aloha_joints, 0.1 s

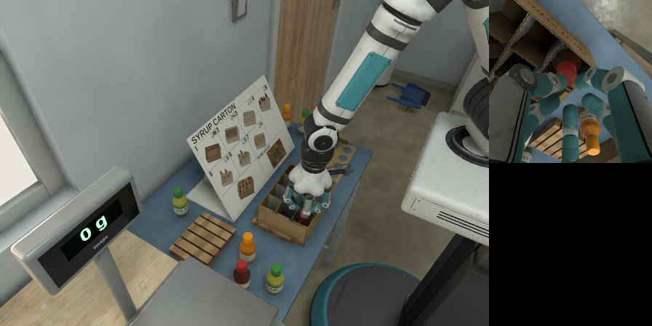R joints -33 26 133 0 20 -46, 376 203 145, 1 1 -100, 21 98 1, 25, tips 0 -20 146, 20 -6 146, 12 17 145, -12 17 145, -19 -6 145. Torso joints 794. Base. Camera 201 803 870, 38 -62 -69, -85 -53 1
[-0.569, 0.457, 2.318, 0.006, 0.355, -0.798, 0.16, 0.000, -0.020, 0.146, 0.020, -0.006, 0.146, 0.012, 0.017, 0.145, -0.012, 0.017, 0.145, -0.019, -0.006, 0.145, 0.794, 0.000, 0.000, 0.000]

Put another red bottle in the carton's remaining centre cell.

[-0.643, 0.475, 2.222, 0.004, 0.436, -0.722, 0.19, 0.000, -0.023, 0.147, 0.023, -0.007, 0.147, 0.014, 0.019, 0.146, -0.013, 0.019, 0.146, -0.022, -0.007, 0.146, 0.794, 0.000, 0.000, 0.000]
